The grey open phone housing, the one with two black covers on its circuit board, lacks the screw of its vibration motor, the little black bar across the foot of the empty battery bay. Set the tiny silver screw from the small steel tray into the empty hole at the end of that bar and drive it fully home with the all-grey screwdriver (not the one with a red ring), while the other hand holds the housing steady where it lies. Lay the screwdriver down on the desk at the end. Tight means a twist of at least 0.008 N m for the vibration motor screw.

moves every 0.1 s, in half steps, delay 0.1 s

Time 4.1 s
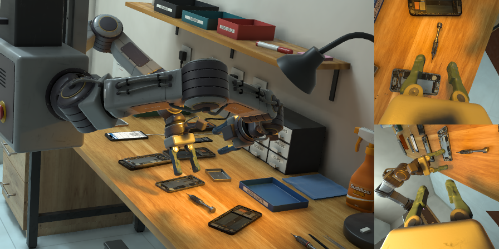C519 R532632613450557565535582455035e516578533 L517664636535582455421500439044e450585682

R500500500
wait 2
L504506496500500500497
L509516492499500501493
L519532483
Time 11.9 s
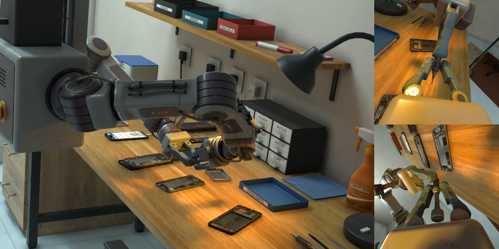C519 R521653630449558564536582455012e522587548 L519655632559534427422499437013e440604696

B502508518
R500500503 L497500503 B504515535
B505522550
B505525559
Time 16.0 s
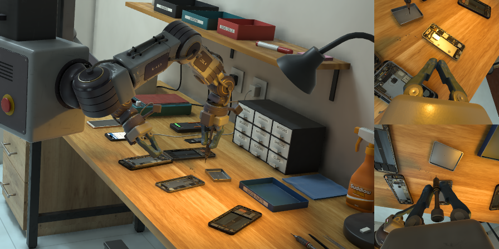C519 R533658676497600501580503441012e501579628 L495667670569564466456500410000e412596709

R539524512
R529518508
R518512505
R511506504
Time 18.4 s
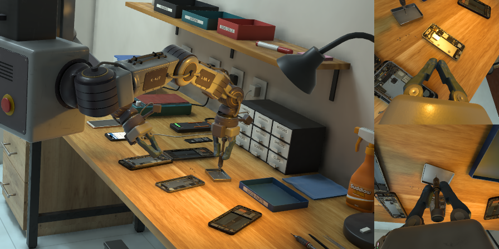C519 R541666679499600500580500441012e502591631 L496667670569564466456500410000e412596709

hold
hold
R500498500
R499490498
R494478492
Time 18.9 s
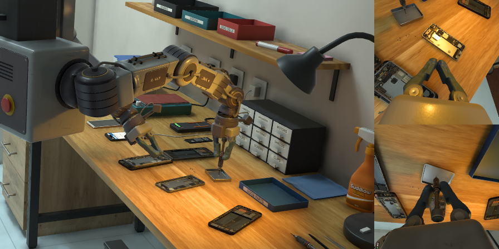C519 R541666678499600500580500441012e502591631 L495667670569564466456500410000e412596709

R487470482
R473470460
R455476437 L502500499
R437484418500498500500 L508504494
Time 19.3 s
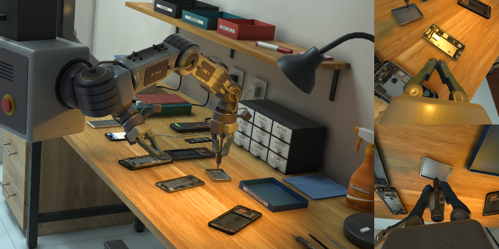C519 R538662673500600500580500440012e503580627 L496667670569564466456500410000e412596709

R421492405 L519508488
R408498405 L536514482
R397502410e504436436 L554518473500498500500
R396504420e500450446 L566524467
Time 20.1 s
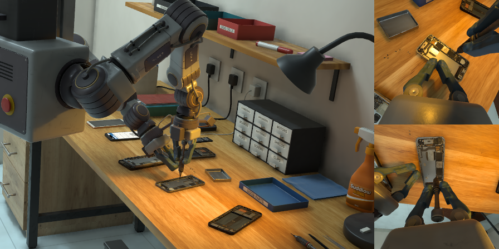C519 R509662648501600501581500441012e504560609 L512674662569564466456500410000e426605697

R469508478 L534530483
R482504487 L521524489
L514518493
hold
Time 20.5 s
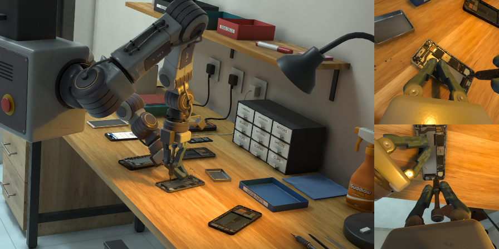C519 R505663645500600500581500441012e504559609 L516678659569564467457500410000e429609692

R500500500 L504506498
hold
hold
hold
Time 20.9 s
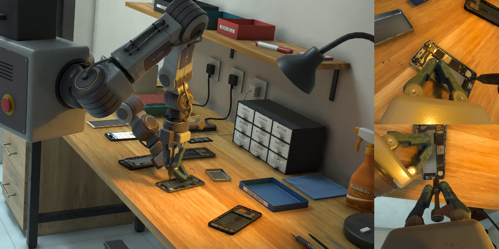C519 R505663645500600500581500441012e504559609 L517679659569564467457500410000e429610691

L500502500
L498504501
L498506501
L497508499
L496508500
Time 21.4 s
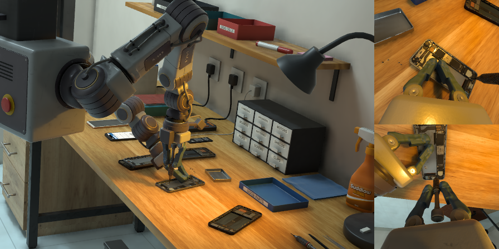C519 R505663645500600500581500441012e504559609 L517679659569564467457500410000e429610691

hold
hold
hold
R500502500500472500500
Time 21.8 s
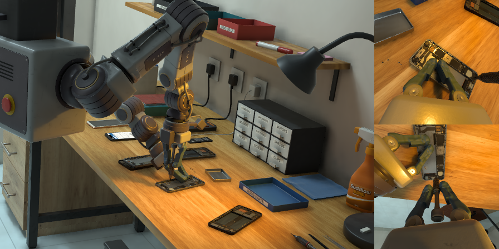C519 R506663645500600500581500442012e504559609 L517679659570564467457500410000e429611691

R500502500500440500500 L497510499
R498502501500404500500
R497502504500378500500
R496502502500360500500
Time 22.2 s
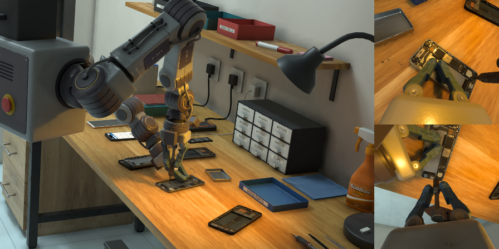C519 R505664645500600500600500492012e502558610 L517679659570564467457500410000e429611691

R496502502500354500500
R496502500500352500500e475492517 L496508500
R496502500500350500500
R494502501500350500500
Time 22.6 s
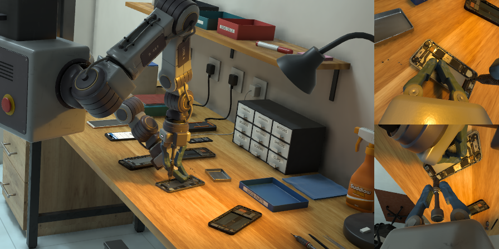C519 R505664646500600500573500569012e497557614 L517679659570564467457500410000e429611692

R493502499500350500500
R493502499502350499500
R495504498502350499500
R494504496500350500500e476496519
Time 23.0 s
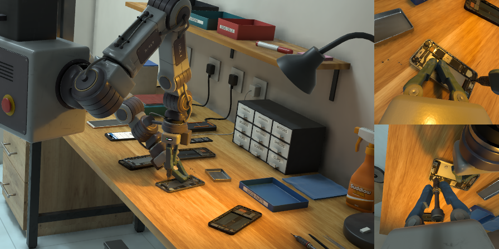C519 R504664646500600500497500600012e492556617 L517679659570564467457500410000e429611692

R496504496500354500500
R496502497500380500500
R496502497500412500500
R497500499500448500500
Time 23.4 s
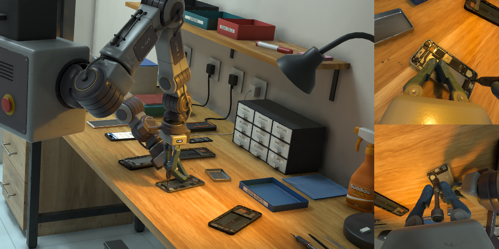C519 R504665645500600500437500578012e489555620 L517679659570564467457500410000e429611692

hold
hold
hold
hold
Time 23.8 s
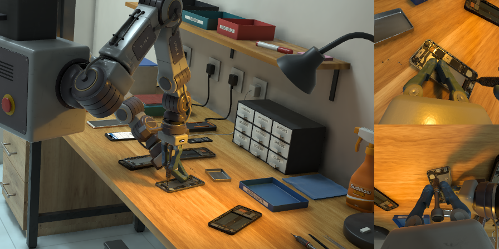C519 R504665645500600500432500573012e488555620 L517679659570564467457500410000e429611692

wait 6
R497502499
hold
hold
R497500499
hold
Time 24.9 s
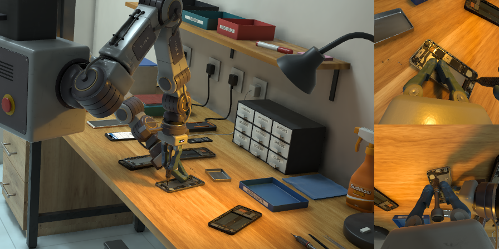C519 R504665645500600500432500573012e488555620 L517679659570564467457500410000e429611692

hold
R501500502 L497510499
R504500503
R505502502
R503502501
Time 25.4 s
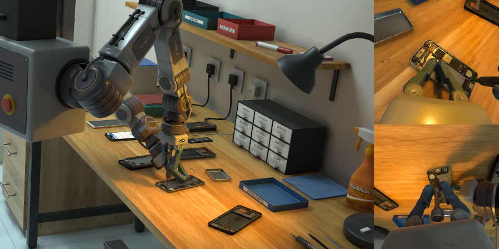C519 R504665645500600500432500573012e488555620 L517679659570564467457500410000e429611691

R500504500 L497508499
hold
R500504500
R500504500
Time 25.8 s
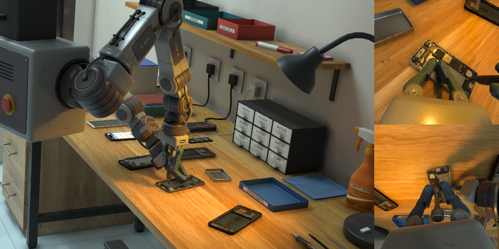C519 R505665645500600500432500573012e489556621 L517679659569564467457500410000e429611691

R500506500
R497506499500502500500
R497504499500520500500
R497502499500546500500
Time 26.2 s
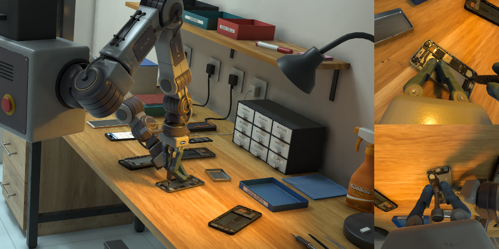C519 R505666645500600500436500577012e489556621 L517679659569564467457500410000e429611691

R500502500500584500500
R500502500500618500500
R500502500500640500500
R500502500500650500500e536508478
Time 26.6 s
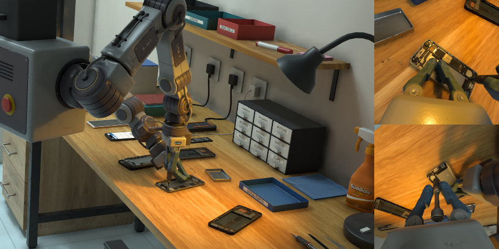C519 R505666646500600500485500599012e492557619 L517679659569564467457500410000e429611691

R501502497501654502500
R501502497501656502500
R501502497501656502500
R499504498500656500500
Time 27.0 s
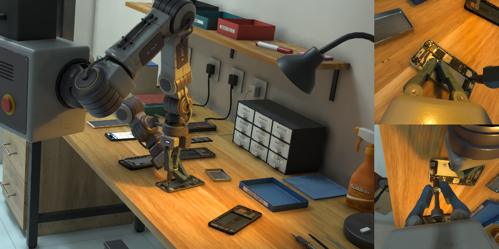C519 R505666645500600500566500575012e498558615 L517679659569564467457500410000e429611691

R499504498500656500500
R499502498500656500500
R499502498500656500500
R499502498501656502500
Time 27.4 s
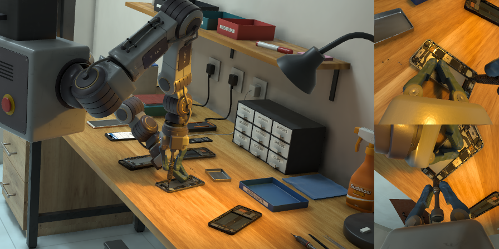C519 R505666645500600500600500498012e502560612 L517679659569564467457500410000e429611691

R498502496500656500500
R496502497500656500500e530520479
R497502499500654500500
R497502499500654500500
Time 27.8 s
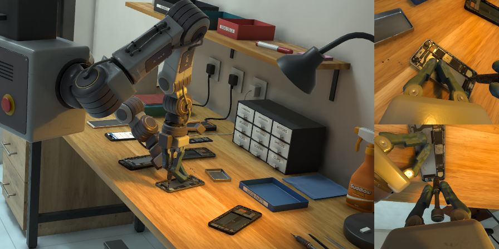C519 R505666645500600500554500416012e506562609 L517679659569564467457500410000e429611691

R497504499500654500500
R497504499500656500500
R497502499502656499500
R497502499502656499500
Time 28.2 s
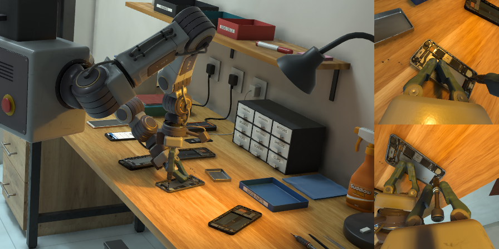C519 R505666645500600500469500405012e509565607 L517679659569564467457500410000e429611692

R497504499500654500500
R498502501500652500500
R498502501500636500500
R498502501500612500500
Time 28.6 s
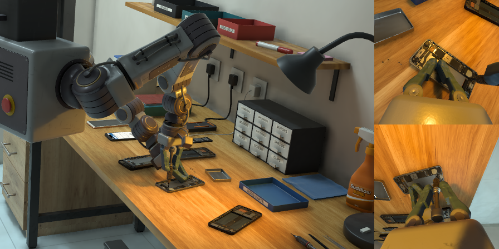C519 R504666645500600500409500458012e512568605 L517679659569564467457500410000e429611692

R497498499500574500500
R497494499500532500500
R497494499500478500500
R499494498500430500500
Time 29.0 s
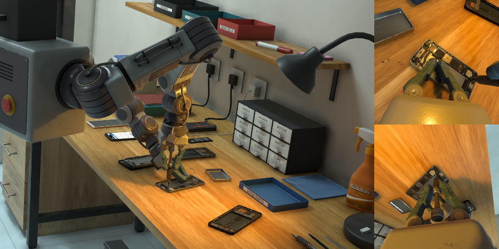C519 R504665645500600500403500475012e513568605 L517679659569564467457500410000e429611692

R499496498500390500500e492488502
R499498498500366500500
R499500498500354500500
R501500497500348500500
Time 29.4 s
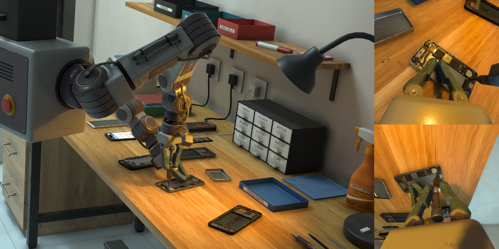C519 R504665645501600500441500420012e511566605 L517679659569564467457500410000e429611691

R502500499500346500500
R502500499498346501500
R500500500498346501500
R500500500500346500500
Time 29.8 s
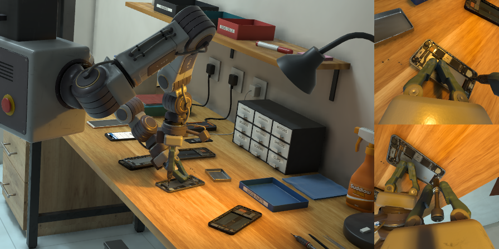C519 R505665645500600500534500406012e507563607 L517679659569564467457500410000e429611691

R502500499500346500500
R502500499500346500500
R500500500500344500500
R498500501500344500500e479488515
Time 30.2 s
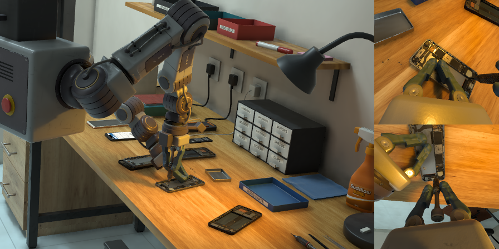C519 R505665645500600500594500465012e504560610 L517679659569564467457500410000e429611691

R499500503500344500500
R501500502500346500500
R499500503500346500500
R498500501500346500500
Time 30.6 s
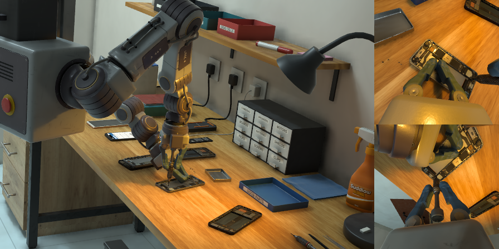C519 R505665645500600500587500550012e500558613 L517679659569564467457500410000e429611691

R498500501499344498500
R498500501499344498500e474492520
R498500501500346500500
R497500499500346500500
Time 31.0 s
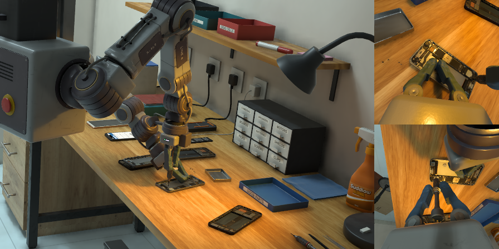C519 R505665645500600500528500596012e495557616 L517679659569564467457500410000e429611691

R497500499500346500500
R497500499500350500500
R497500499500380500500
R497500499500416500500
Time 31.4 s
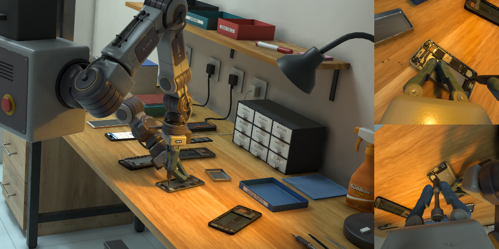C519 R505665645500600500443500582012e490556619 L517679659569564467457500410000e429611691

R497500499500452500500
hold
hold
hold
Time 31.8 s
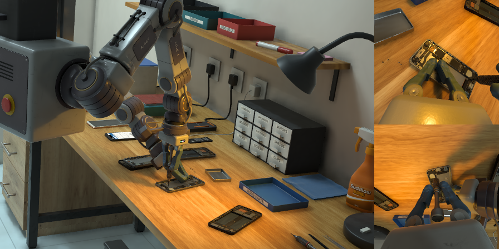C519 R505665645500600500432500573012e489556620 L517679659569564467457500410000e429611691

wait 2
R498504501
R498506501
R498508501
R499508498500502500500
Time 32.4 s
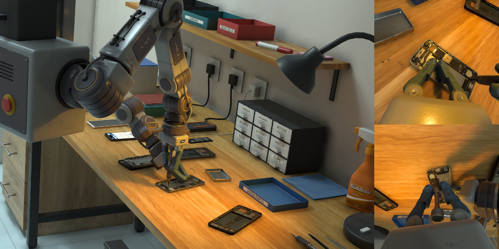C519 R504666646500600500432500573012e489556621 L517679659569564467457500410000e429611691

R499506498500520500500
R499504498500546500500
R500504500500586500500
R500504500500620500500 L497510499
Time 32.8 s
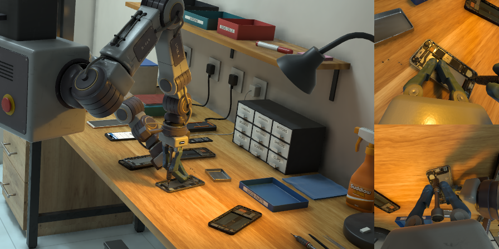C519 R504666646500600500443500582012e490557620 L517679659569564467457500410000e429611691

R502504499500642500500e536508478
R502504499500652500500
R501504497500654500500 L497508499
R499504498500656500500
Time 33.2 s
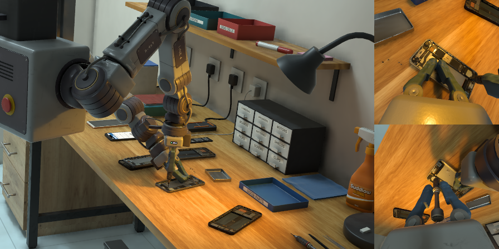C519 R505666646500600500517500599012e496558617 L517679659569564467457500410000e429611691

R499504498500656500500
R499504498500658500500
R499504498501658502500
R498504496501658502500
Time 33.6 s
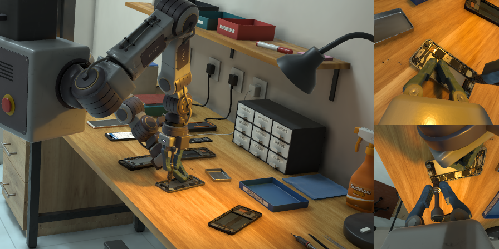C519 R505666645500600500587500550012e500559614 L517679659569564467457500410000e429611691

R498504496500656500500
R498504496500656500500e532518479
R498504496500656500500
R498504496500658500500
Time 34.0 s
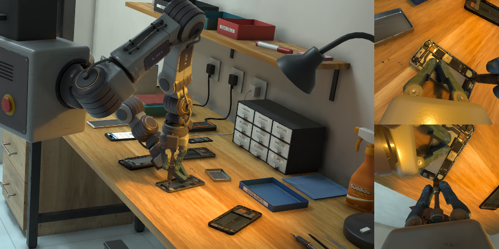C519 R505666645500600500594499466012e504561610 L517679659569564467457500410000e429611691

R496504497500658500500
R496504497500658500500
R496504497502656499500
R497504499503656501500
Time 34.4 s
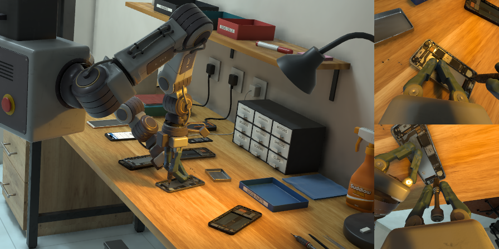C519 R505666645501600500523500403012e508564608 L517679659569564467457500410000e429611691

R497504499501656502500
R496504500501658502500
R496504500500658500500
R496504502500654500500e521526488
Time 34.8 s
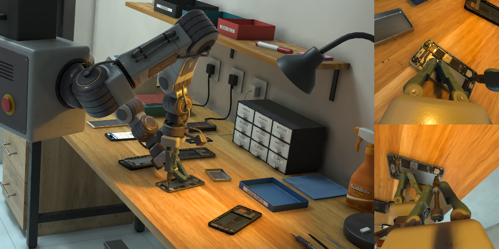C519 R505666645500600500440500420012e511567606 L517679659569564467457500410000e429611691

R498504501500638500500
R498502501500614500500
R497500499500576500500
R497496499500534500500
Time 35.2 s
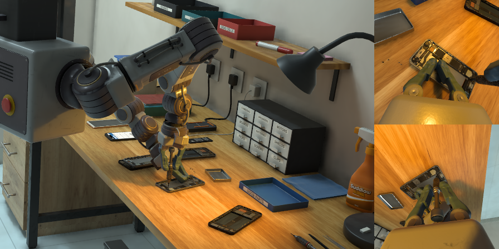C519 R504666645500600500404500471012e514570604 L517679659569564467457500410000e429611692

R499494498500480500500
R499494498500430500500
R499496498500390500500
R499498498500366500500
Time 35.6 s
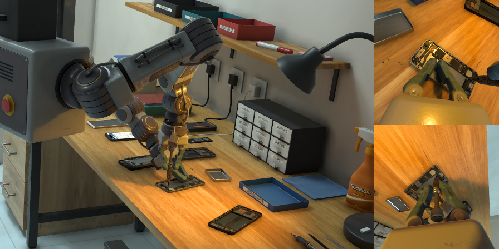C519 R504665645500600500409500458012e513568604 L517679659569564467457500410000e429611692

R502500499500354500500
R502500499500348500500
R502500499500346500500
R500500500500344500500e485484510
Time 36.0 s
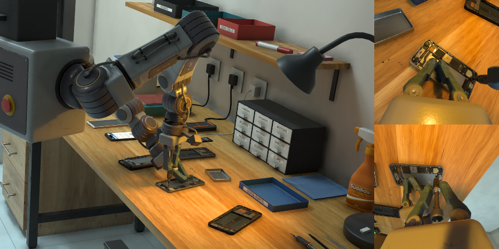C519 R505665645500600500468500405012e509565606 L517679659569564467457500410000e429611692

R500500500500344500500
R502500499500346500500
R502500499500346500500 L497510499
R500500500500346500500
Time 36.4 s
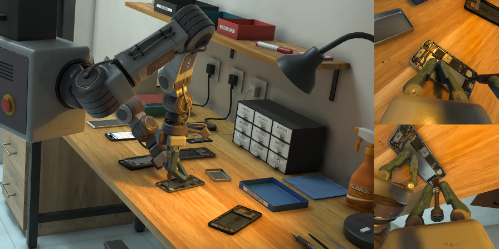C519 R505665645500600500552500415012e507562608 L517679659569564467457500410000e429611691

R501500502499344498500
R499500503499344498500
R498500501499344498500
R498500501500344500500e477488516 L497508499
